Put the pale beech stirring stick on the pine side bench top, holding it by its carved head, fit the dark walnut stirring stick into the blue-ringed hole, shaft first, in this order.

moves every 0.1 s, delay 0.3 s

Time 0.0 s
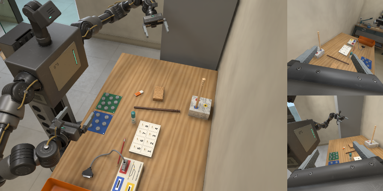C549 R433691391529513595596493472110e352713321 L516692531525531408403511478110e451705617

hold
B505500495
B518500483
B534499467
R505502496 L505503496 B546498455
R505503495 L506503494 B549498452
B544498459
B531499471
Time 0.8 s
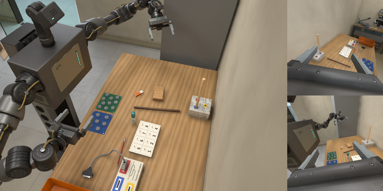C549 R435690385535513593594493466110e351713320 L527691519519531407402512484110e463705611

L495497504
R496497505 L495497506
hold
L499500502
hold
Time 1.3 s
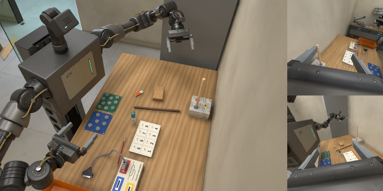C549 R440691370544512589590494456110e348713316 L546692493509531405401511494110e496705590

R502502497
hold
hold
hold
hold
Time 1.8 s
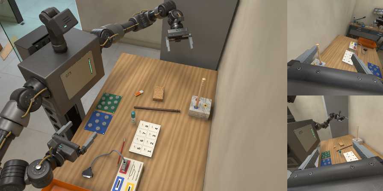C549 R440691371544513589590493457110e348713316 L546692494509531405401511494110e495705591

L501500499500500500496
L501501497501497501500
L503502495503494503491
L505505490506490505500
L507506487507487506496
